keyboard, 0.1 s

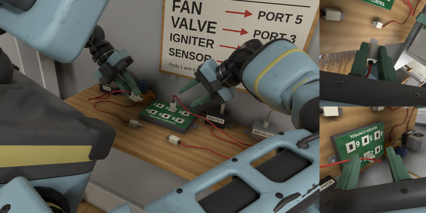R 101 302 602, -60 69 39, -69 -70 17, 44. L -62 307 615, 63 71 -31, 67 -70 -23, 17. Base. Camera 433, 2 49 87, 100 -5 0

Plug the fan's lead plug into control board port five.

R> a4 f5 s7 i8 q7 l3 L> d11 r1 w5 k6 q8 j4 x17
